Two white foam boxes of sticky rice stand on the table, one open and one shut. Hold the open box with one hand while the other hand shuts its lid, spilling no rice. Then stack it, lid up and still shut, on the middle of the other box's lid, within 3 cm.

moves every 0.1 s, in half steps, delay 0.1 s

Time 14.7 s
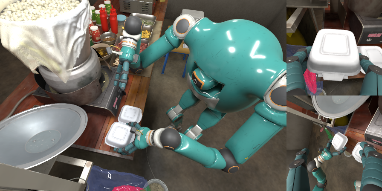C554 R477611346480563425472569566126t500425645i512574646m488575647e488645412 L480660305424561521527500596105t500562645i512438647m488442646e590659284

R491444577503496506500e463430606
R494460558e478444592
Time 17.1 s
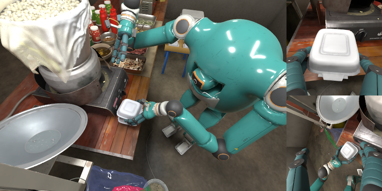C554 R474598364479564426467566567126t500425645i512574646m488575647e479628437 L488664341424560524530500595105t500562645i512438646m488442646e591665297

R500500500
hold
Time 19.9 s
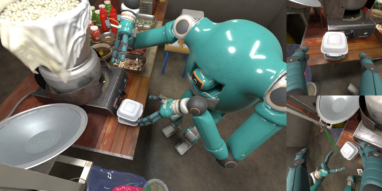C554 R474598364479564426467566567126t500425645i512574646m488575647e479628437 L507645334425561526533500594126t500575646i512426646m488425646e593662288

L511488497
L503496500
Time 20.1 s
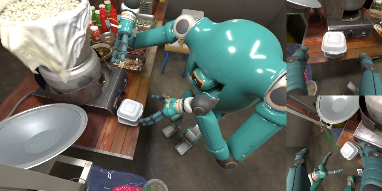C554 R474598364479564426467566567126t500425645i512574646m488575647e479628437 L508643334426562526534500594126t500575646i512426646m488425646e592662287

hold
hold
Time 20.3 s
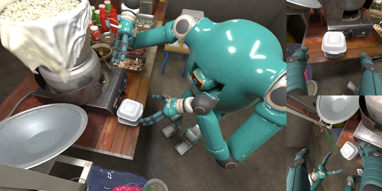C554 R474598364479564426467566567126t500425645i512574646m488575647e479628437 L508643334426562526534500594126t500575646i512426646m488425646e592662287

hold
hold
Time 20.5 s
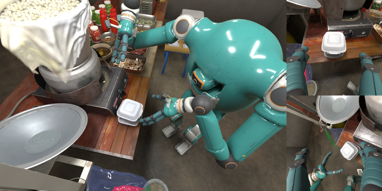C554 R474598364479564426467566567126t500425645i512574646m488575647e479628437 L508643334426562526534500594126t500575646i512426646m488425646e592662287

hold
hold
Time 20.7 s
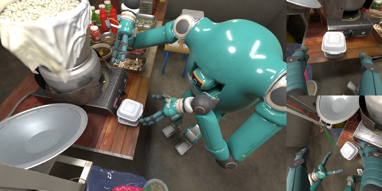C554 R474598364479564426467566567126t500425645i512574646m488575647e479628437 L508643334426562526534500594126t500575646i512426646m488425646e592662287

hold
hold
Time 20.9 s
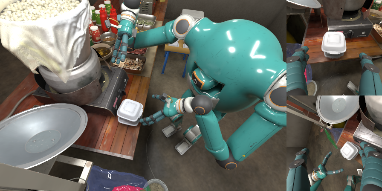C554 R474598364479564426467566567126t500425645i512574646m488575647e479628437 L508643334426562526534500594126t500575646i512426646m488425646e592662287

hold
hold
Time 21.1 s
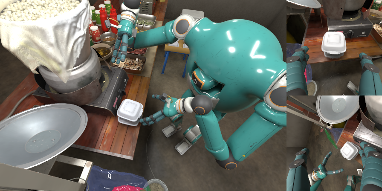C554 R474598364479564426467566567126t500425645i512574646m488575647e479628437 L508643334426562526534500594126t500575646i512426646m488425646e592662287

done
